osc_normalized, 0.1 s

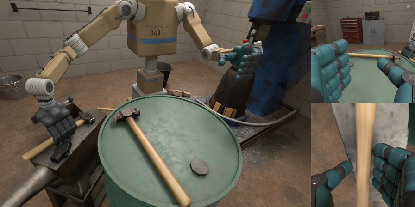R 378 -727 32, 4 1 -100, 86 51 4, 44, tips 0 -36 180, 43 33 183, 14 33 183, -14 33 183, -43 33 183. L 701 -15 431, 26 -96 -8, -97 -26 -4, 59, tips 0 44 180, 43 -41 183, 14 -41 183, -14 -41 183, -43 -41 183. Camera 1063 -627 647, -68 45 -58, 50 86 9

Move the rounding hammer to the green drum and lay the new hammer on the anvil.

[0.000, 0.000, 0.000, 0.000, 0.000, 0.000, 0.41, 0.000, 0.000, 0.000, 0.000, 0.000, 0.000, 0.000, 0.000, 0.000, 0.000, 0.000, 0.000, 0.000, 0.000, 0.000, 0.000, 0.000, 0.000, 0.000, 0.000, 0.000, 0.24, 0.000, 0.000, 0.000, 0.000, 0.000, 0.000, 0.000, 0.000, 0.000, 0.000, 0.000, 0.000, 0.000, 0.000, 0.000]
